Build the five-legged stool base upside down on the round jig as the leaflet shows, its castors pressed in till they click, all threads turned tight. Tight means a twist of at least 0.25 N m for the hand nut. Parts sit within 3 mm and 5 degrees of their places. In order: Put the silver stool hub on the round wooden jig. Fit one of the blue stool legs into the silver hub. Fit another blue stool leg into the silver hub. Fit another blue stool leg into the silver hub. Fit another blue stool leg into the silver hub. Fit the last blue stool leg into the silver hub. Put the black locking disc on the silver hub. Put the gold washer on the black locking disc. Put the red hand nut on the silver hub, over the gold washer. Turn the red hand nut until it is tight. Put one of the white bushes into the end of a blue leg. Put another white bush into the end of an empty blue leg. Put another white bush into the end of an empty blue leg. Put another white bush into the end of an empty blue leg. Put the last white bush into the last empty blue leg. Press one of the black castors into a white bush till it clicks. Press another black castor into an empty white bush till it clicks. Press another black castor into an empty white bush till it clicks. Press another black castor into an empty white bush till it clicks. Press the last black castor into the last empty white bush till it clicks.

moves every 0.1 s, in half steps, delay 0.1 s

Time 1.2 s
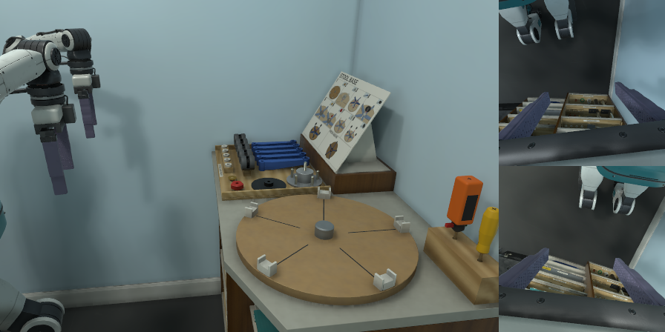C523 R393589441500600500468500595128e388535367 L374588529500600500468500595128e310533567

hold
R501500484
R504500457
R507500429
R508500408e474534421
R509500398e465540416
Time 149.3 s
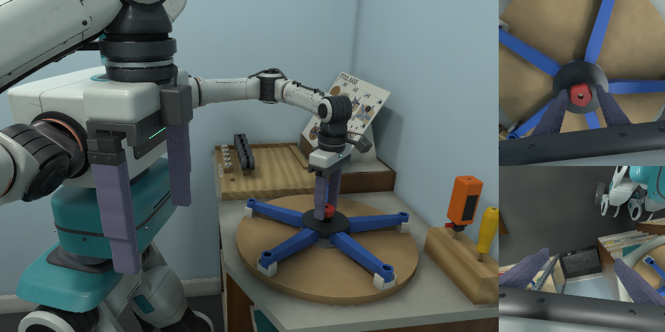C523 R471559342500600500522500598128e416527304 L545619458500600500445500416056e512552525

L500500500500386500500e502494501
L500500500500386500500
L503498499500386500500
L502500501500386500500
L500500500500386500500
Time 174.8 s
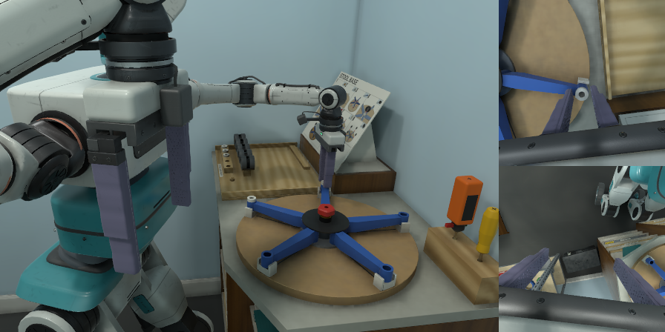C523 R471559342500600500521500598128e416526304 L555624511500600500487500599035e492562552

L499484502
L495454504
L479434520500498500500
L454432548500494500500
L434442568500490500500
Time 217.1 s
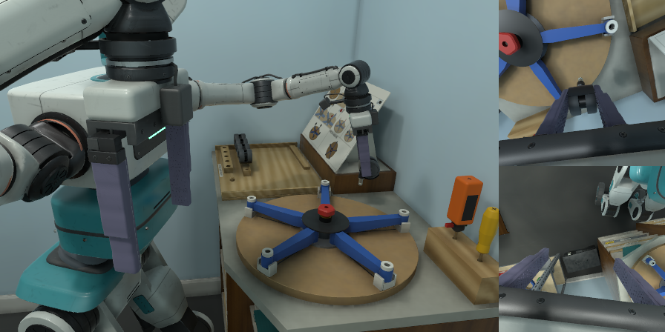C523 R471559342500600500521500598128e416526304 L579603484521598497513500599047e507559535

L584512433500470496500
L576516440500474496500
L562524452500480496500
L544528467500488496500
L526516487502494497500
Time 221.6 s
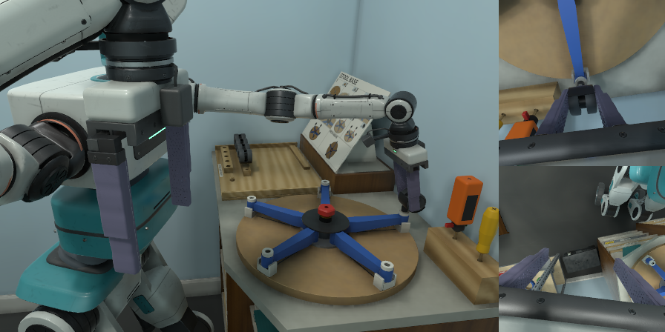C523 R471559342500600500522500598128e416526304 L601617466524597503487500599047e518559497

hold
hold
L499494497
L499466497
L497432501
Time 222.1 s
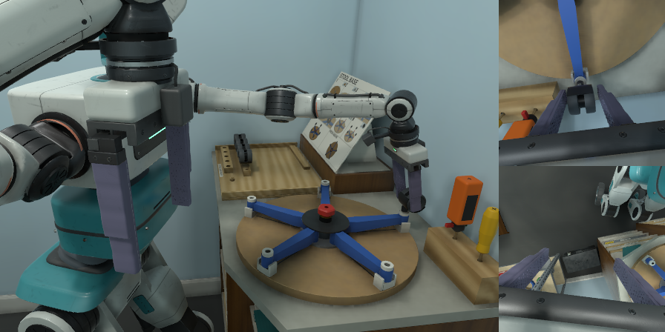C523 R471559342500600500521500598128e416526304 L601616466523597503486500599060e518559497

L487408511500504500500
L474404526500508500500
L454434548499514502500
L436470565501520503500e479510614
L424496577501526503500
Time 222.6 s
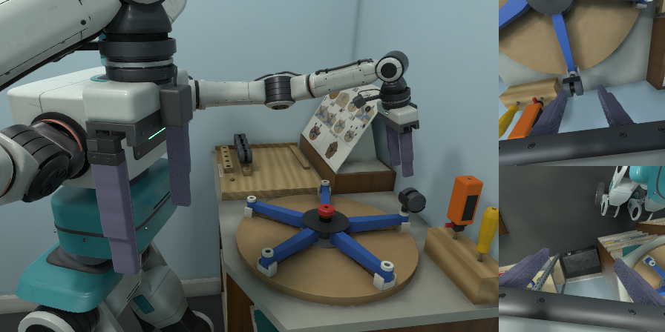C523 R471559342500600500522500598128e416526304 L593595474524597501495501600060e517552507

L415506585500532504500
L408514588499536506500
L407516590501538507500
L407518590502540505500
L407518590502544505500
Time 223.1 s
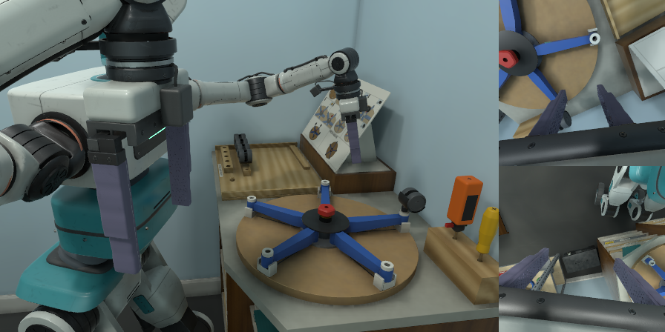C523 R471559342500600500521500598128e416526304 L569596497521597494527500596060e502559541

L406516592502544505500
L405516591502544505500
L406516589502546505500
L407516590502546505500
L407516590502546505500
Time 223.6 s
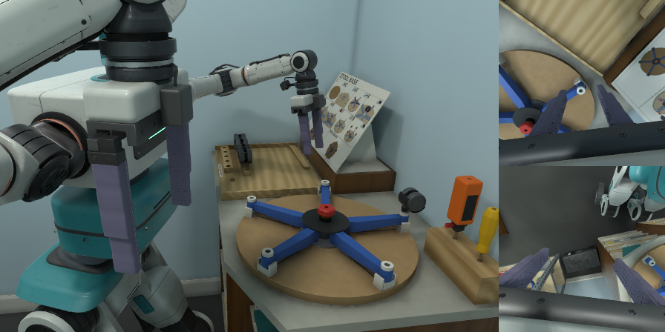C523 R471559342500600500522500598128e416526304 L544601522515598488564499577060e474556565

L406516592502544504500
L408516593502542504500e391456518
L409514591502542504500
L410514589503540502500
L407516590503538502500
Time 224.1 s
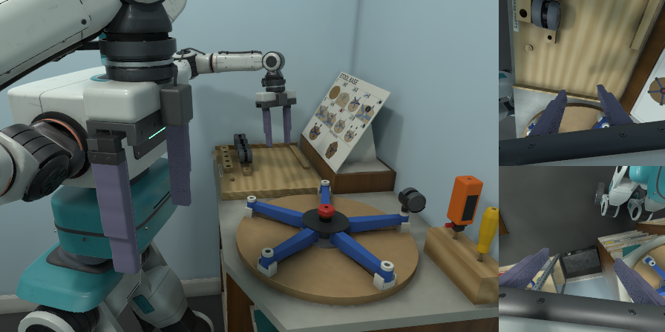C523 R471559342500600500522500598128e416526304 L518605548507599486590500544060e443543572

L409518591503536502500
L412522590503532502500
L423528578503526502500
L444534558502518501500
L469528535502510501500
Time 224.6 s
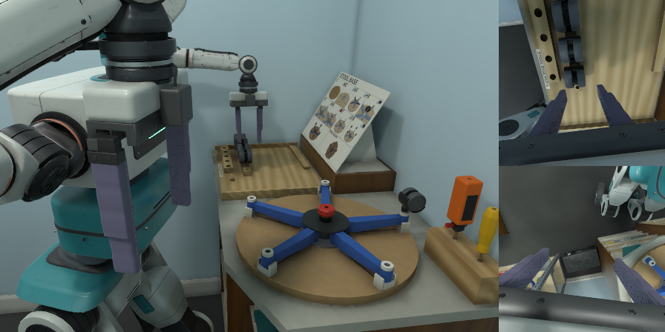C523 R471559342500600500521500598128e416526304 L495611571502599486599500516060e421536569

L488512514
L496502502
hold
hold
L502514501
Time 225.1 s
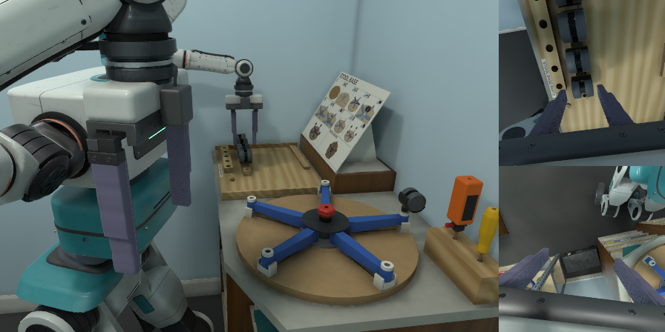C523 R471559342500600500522500598128e416526304 L492614574502599487599500514060e418536568

L502528501498500499500e501512503
L502534501
L502538501
L500538500
L500536500
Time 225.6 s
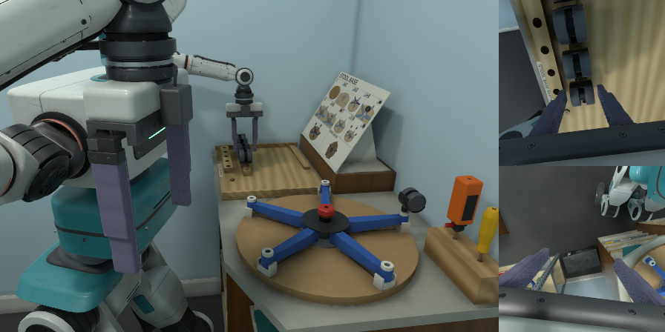C523 R471559342500600500521500598128e416526304 L492622574502599486599500514060e419538569

L500530500
L500522500
L500512500
hold
hold
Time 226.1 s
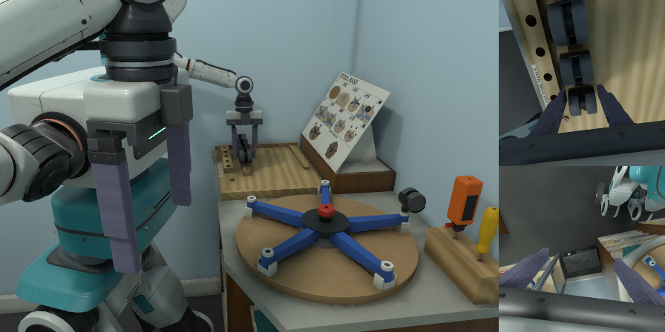C523 R471559342500600500521500598128e416526304 L492629574502599486599500514060e421539569

hold
L500498500500500500460
L500500500500500500460
L500500500500500500460
hold
L500500500500500500490
L500500500500500500490
L500482500500500500490
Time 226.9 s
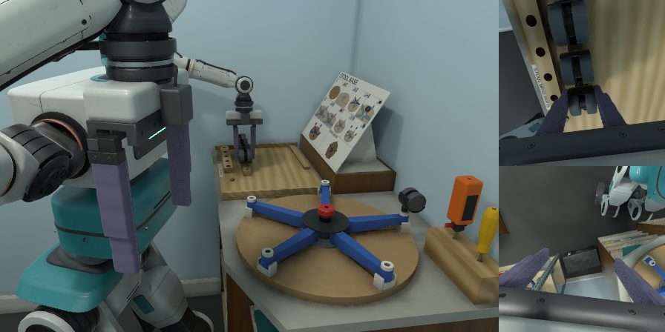C523 R471559342500600500522500598128e416526304 L492628574502599486599500514047e421539569

L500450500
L500416500
L500390500
L508390482
L520406452e512494502
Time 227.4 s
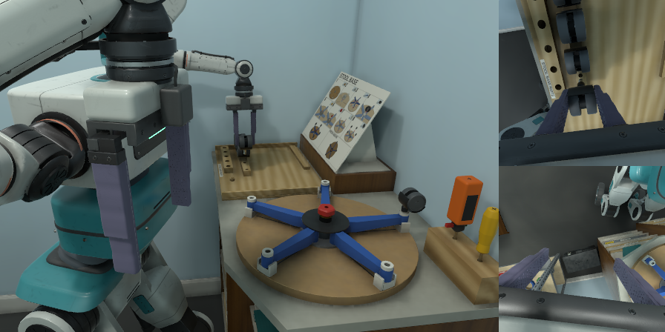C523 R471559342500600500522500598128e416526304 L492611574502599487599500514047e418536568

L535434423499498502500e527502509
L547468400497496501500
L553492387498494499500
L554502386498494499500
L554504386498494499500
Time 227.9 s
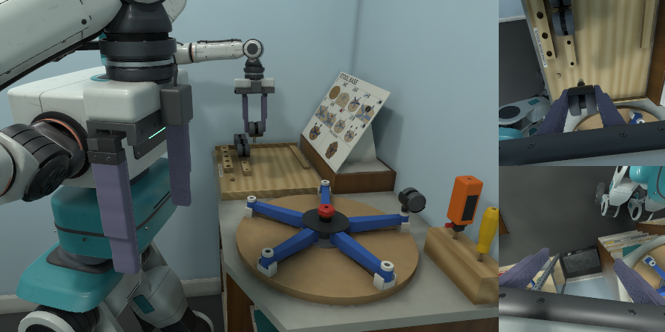C523 R471559342500600500522500598128e416526304 L503596552502599487599500517047e427536570

L554506386497494501500
L555508384496494500500
L554508386497494498500
L554506386498494499500
L554506386498492499500
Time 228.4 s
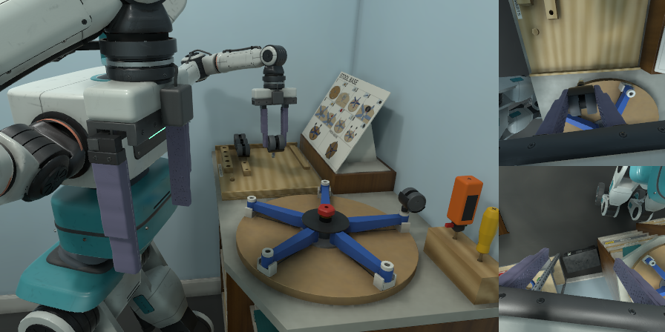C523 R471559342500600500521500598128e416526304 L517598520503599486597500522047e454547571

L555506386498492499500e625558447
L554506386498492499500
L554506386498492499500
L554508386498494499500
L554506386499494497500e582510416
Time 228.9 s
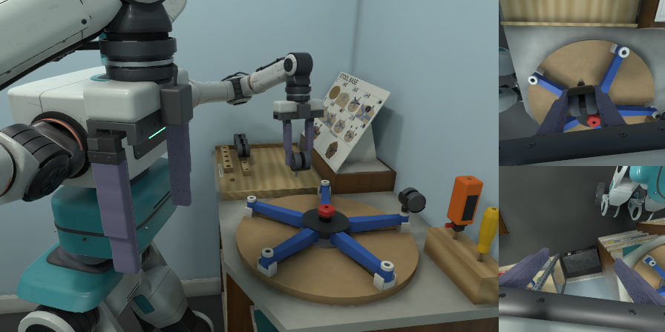C523 R471559342500600500521500598128e416526304 L532600489504599485595501530047e489562555

L552506385499492497500e573490415
L553506387497494498500
R500500500 L555506386497494498500
L554506386498494496500
L554506386499494497500
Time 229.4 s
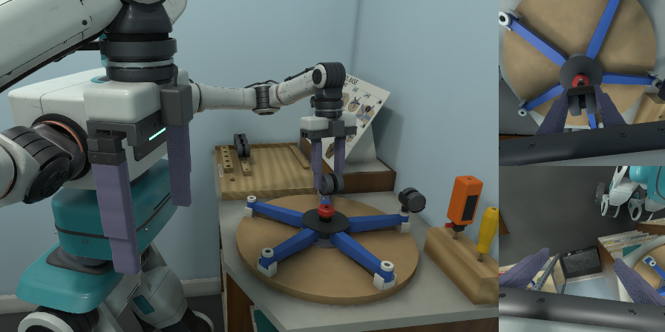C523 R471559342500600500521500598128e416526304 L547602457505599485593501536047e510563528

L554506386497494498500
L555508386497494498500
L554512388498494496500
L554516388
L548522403498496496500
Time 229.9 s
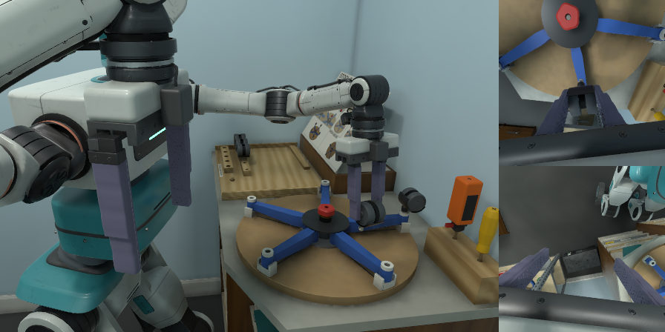C523 R471559342500600500522500598128e416526304 L562604425506599485591501541047e518559495

L536528428
L523526460
L512512486
L505502498
hold
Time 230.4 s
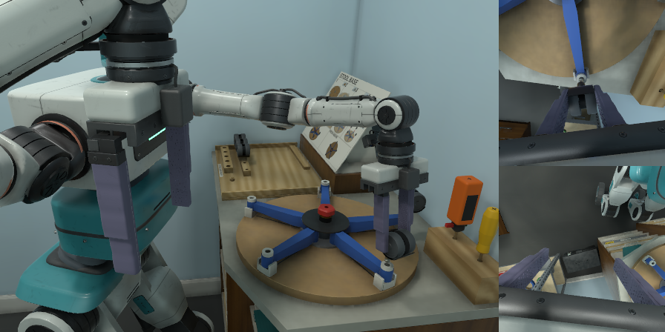C523 R471559342500600500521500598128e416526304 L570610408508598484590500543047e515557474

L502500501500500500500
hold
hold
L500500500
L500504500500498500500
L500508500
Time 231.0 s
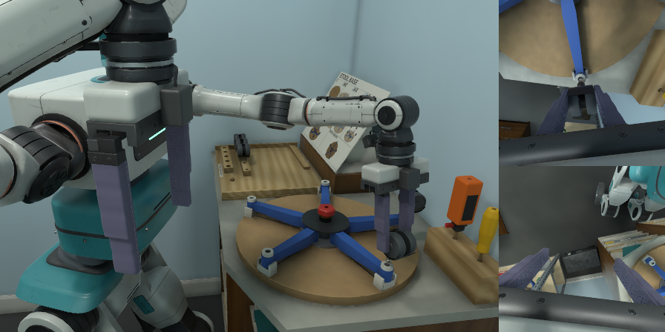C523 R471559342500600500522500598128e416526304 L570610408508598484590500543047e515556473

L500510500
L500510500
L499510502
L499510502
L500510500
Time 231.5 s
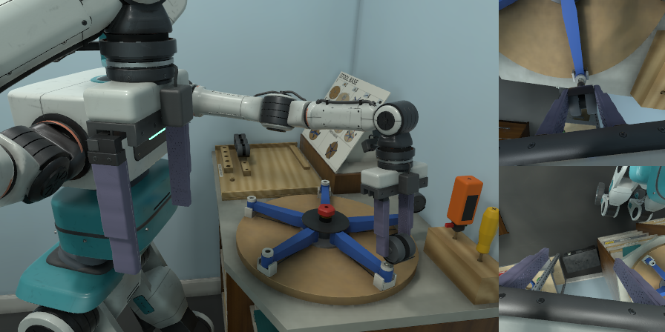C523 R471559342500600500522500598128e416526304 L570613408508598485590500544047e515558474

L501510498
L500512500
L500516500
L500522500
L501516498
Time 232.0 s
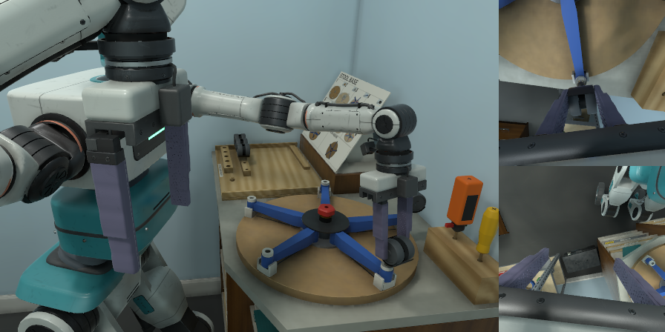C523 R470559342500600500522500598128e416526304 L570615408508598485590499544047e515559474

L498510499
L500514500
L500518500
L500524500
L500528500
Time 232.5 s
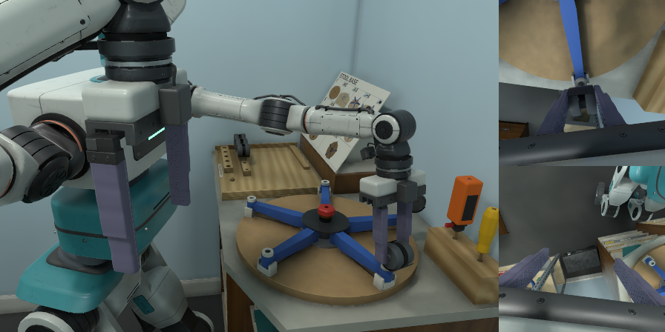C523 R470559342500600500521500598128e416526304 L570617408508598484590500544047e515560474

L500532500
L500536500e498510508
L500542500
L500546500
L503504499
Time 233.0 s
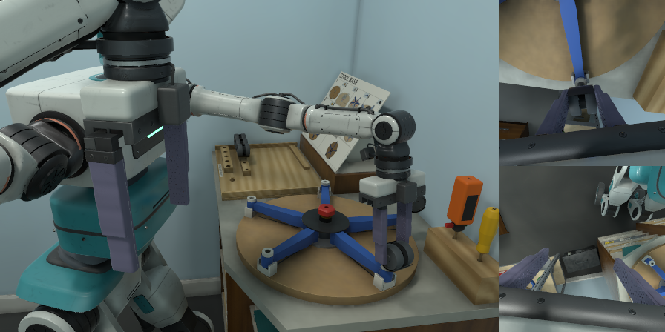C523 R470559343500600500521500598128e416526304 L570617408508598484590499544047e514560474

hold
L500504500
hold
hold
hold
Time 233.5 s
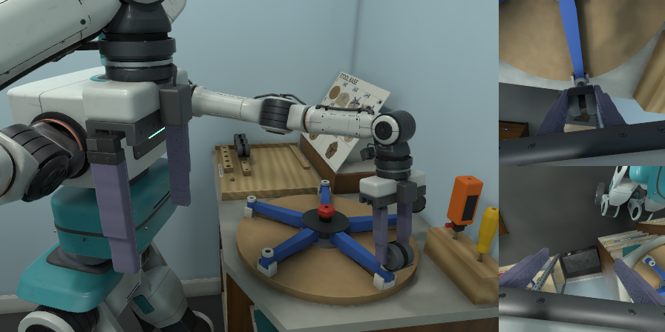C523 R471559342500600500522500598128e416526304 L570617408508598484590500544047e515560475

L498502499
L498500499
L498498499
hold
hold
L498500499502500501513
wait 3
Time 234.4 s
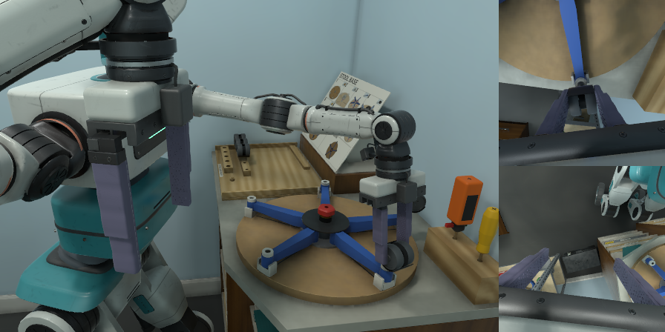C523 R471559342500600500522500598128e416526304 L570617408508598484590500544053e515560475

L501500503
hold
L500480500
L500448500
L495418509
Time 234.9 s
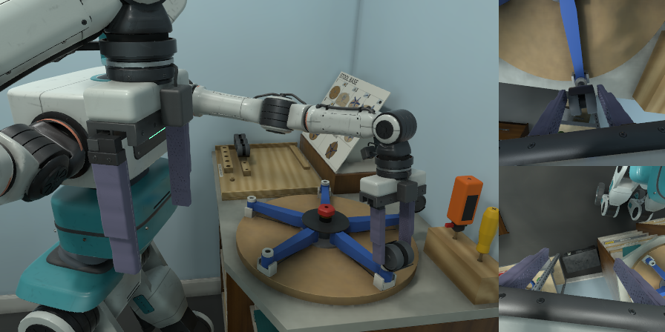C523 R471559342500600500521500598128e416526304 L570615408508598485590500544060e515559474

L489398524
L479410550499502502500
L465448581501504503500e516496597
L455480603503504502500
L451500615503504502500e501524625
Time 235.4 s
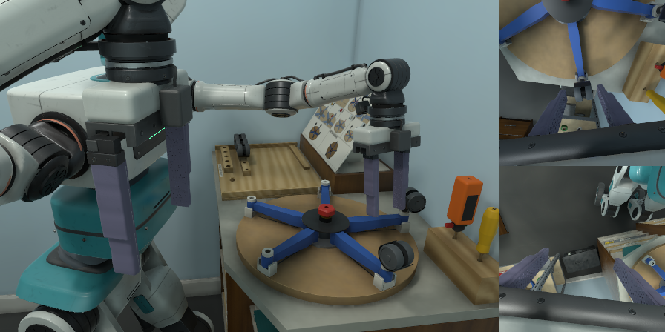C523 R471559342500600500522500598128e416526304 L565593419508598484591500542060e517551487

L446508619502506504500e489510632
L445514621504506505500e477500630
L445516621504506505500e467500619
L446514619504506505500e456502613
L445516621504508505500e448502608
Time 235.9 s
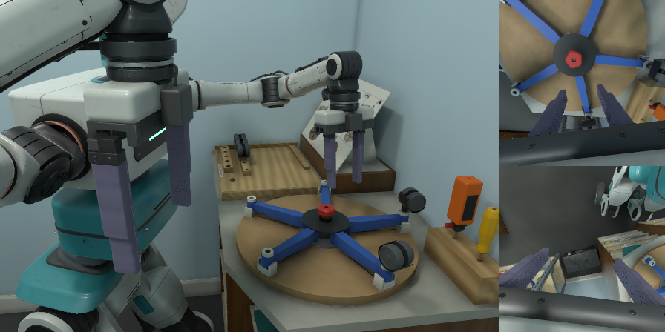C523 R471559342500600500521500598128e416526304 L551594451507599487593498538060e513554522

L445516621504508505500
L445514621504506505500
L446512619504506505500
L446514619506508506500
L448514620506508506500e404490576
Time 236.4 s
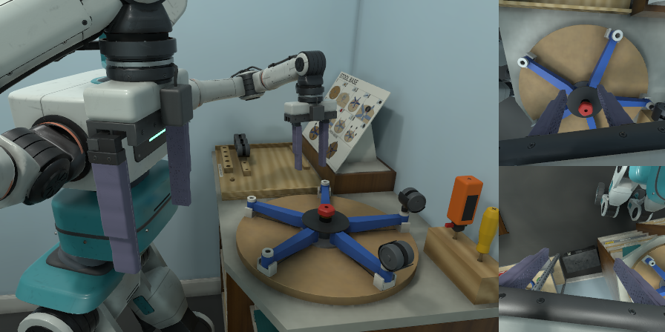C523 R471559342500600500521500598128e416527305 L536598484505599489595499532060e494555551

L445516621504508505500
L445514621503508502500
L446514619505508503500
L449512618505506503500
L449512618506506501500
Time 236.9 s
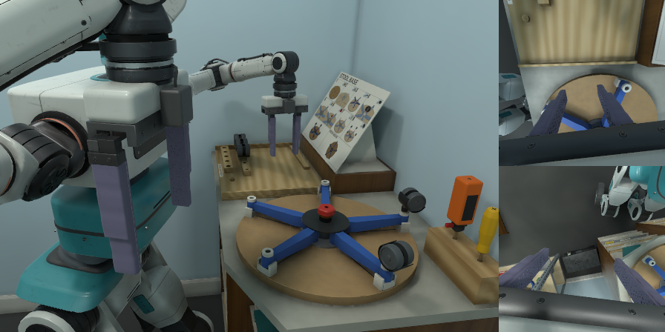C523 R471559342500600500522500598128e416526304 L521602518502600493597500524060e464551569

L446512619506506501500
L447510617503506502500
L449510618503506502500
L449512618504506500500
L449514618504506500500e428490489
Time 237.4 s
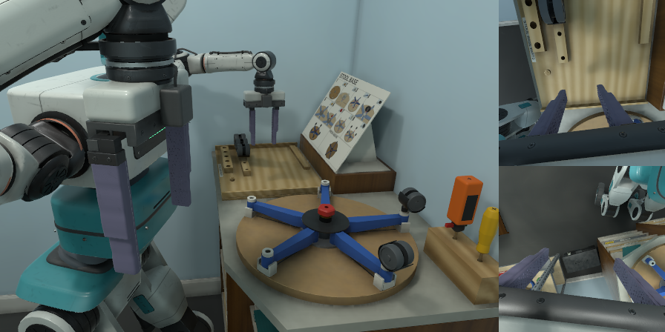C523 R471559342500600500522500598128e416526304 L507605551500600496598501519060e434543572

L449514618504506500500e444498489
L450518616506506501500
L454524605
L466532580503502502500
L478530552502502501500
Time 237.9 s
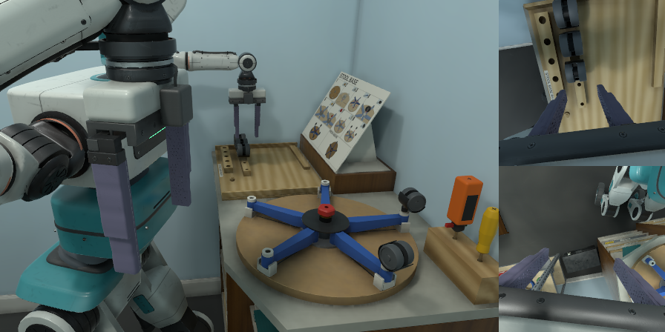C523 R471559342500600500521500598128e416526304 L493610583500600499599500514060e419541569

L492516523503502499500
hold
hold
L500500500
L500506500
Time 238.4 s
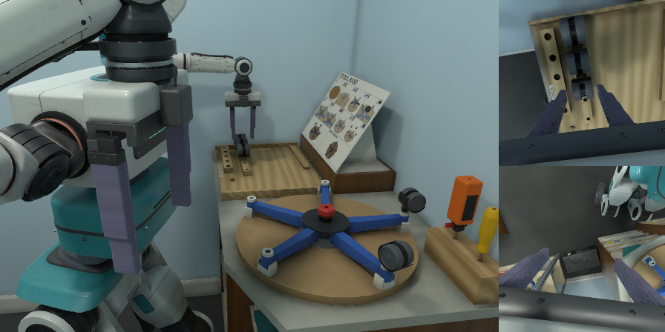C523 R471559342500600500522500598128e416526304 L490614589500600500599500513060e418541569

L501518498
L504528498
L503534499
L500540500
L500540500
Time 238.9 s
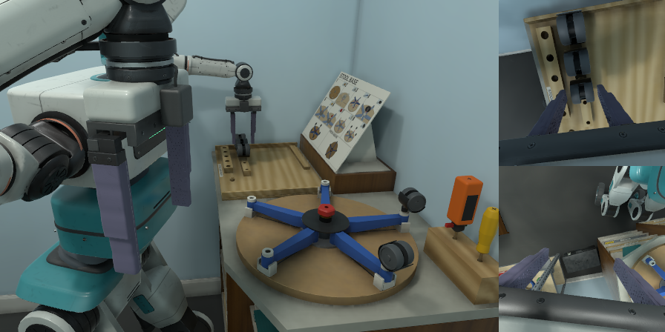C523 R471559342500600500521500598128e416526304 L490619589500600500599500513060e419541569

L500534500
L500526500
L500518500
L500510500
hold
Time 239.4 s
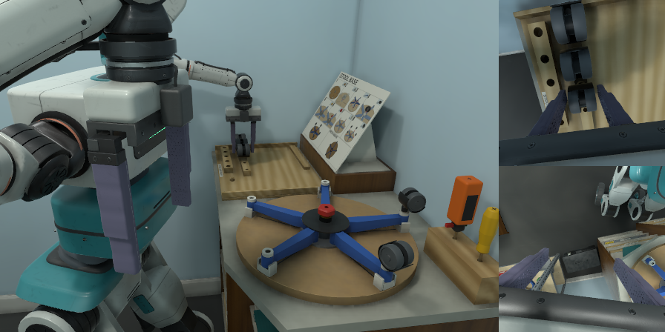C523 R471559342500600500521500598128e416526304 L490628589500600500599500513060e420542570

hold
L500498500498500499460
L500498500498500499460
L500500500500500500460
hold
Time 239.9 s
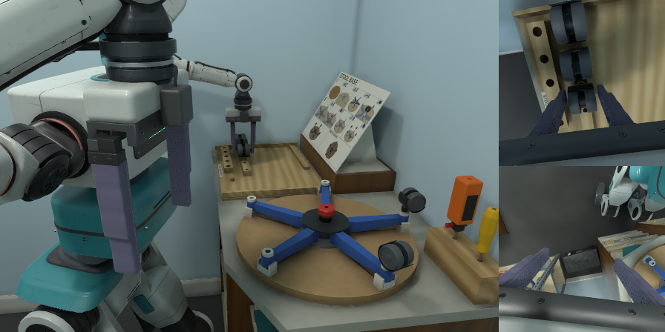C523 R471559342500600500522500598128e416526304 L490628589500600500599500513060e420542570

L500500500500500500460
L500500500500500500490
L500498500500500500490
L500474500500500500490e494504499
L501440498e492500498
L507410492500496500500e495490497
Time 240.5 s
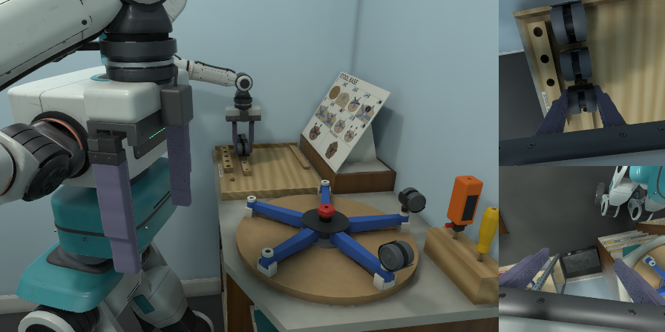C523 R471559342500600500522500598128e416526304 L490626589500600500599500513047e419543570

L514394483500488500500e503488499
L530414464499472502500
L549450443499454502500
L557476436500444500500
L553488438498442499500
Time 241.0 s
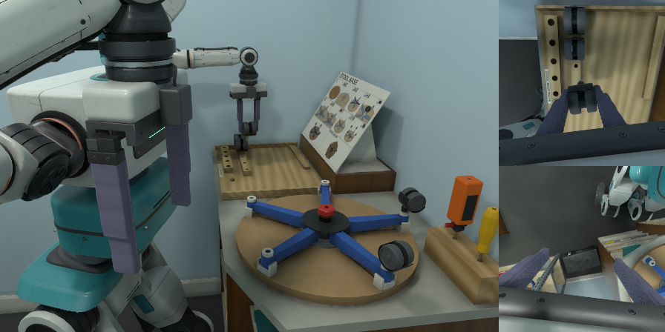C523 R471559342500600500521500598128e416526304 L497604581500600500594500534047e423540570

L548496444498442499500
L544500447498442499500
L543500449498442499500
L542500450498442499500
L540502454498442499500
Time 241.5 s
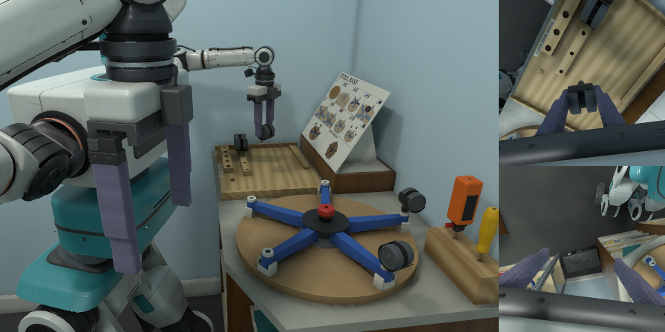C523 R471559342500600500521500598128e416526304 L510602566500600500562500579047e435541572

L539502455499442497500
L539502455499442497500
L539502455498442499500
L539502455498442499500
L539502455500444500500
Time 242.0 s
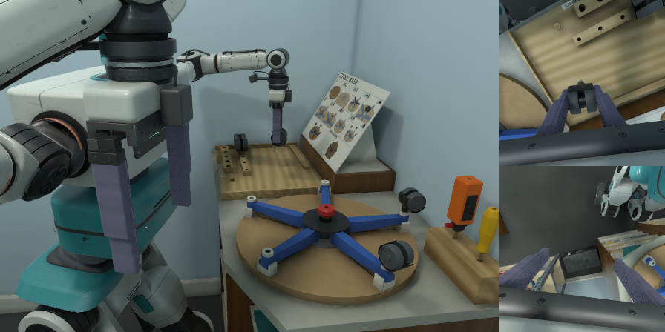C523 R471559342500600500521500598128e416526304 L521603553502600500510500599047e448545572

L539500455500444500500
L539500455501442498500
L539502455501442498500
L540502454499442497500
L541502452499442497500
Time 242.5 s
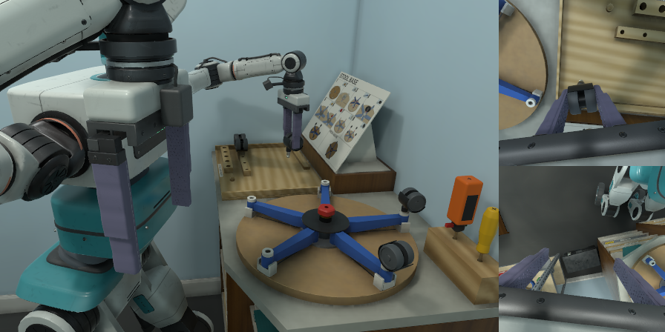C523 R471559342500600500522500598128e416526304 L532604541502600501457499590047e464552569

L542502450500442500500
L545504450500442500500e567516467
L547504446501442498500e565512463
L549506443501444498500e562514459
L551512439501444498500e563514453
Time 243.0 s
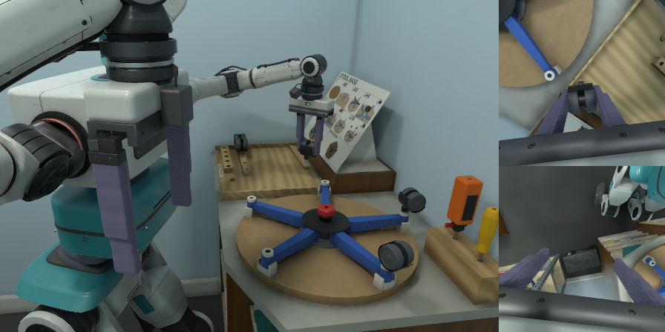C523 R471559342500600500522500598128e416526304 L545604526501600503415499553047e481557561

L547520446501454498500
L538526457499466497500
L521520475499480497500
L508508491
hold
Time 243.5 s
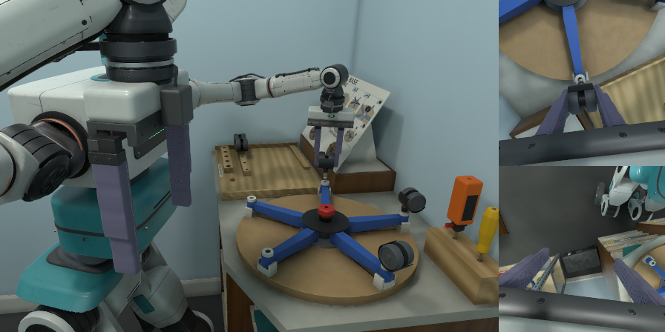C523 R471559342500600500521500598128e416526304 L555610514500600504402500517047e494561551

hold
hold
L499502502499502502500
L500504500
L498508499
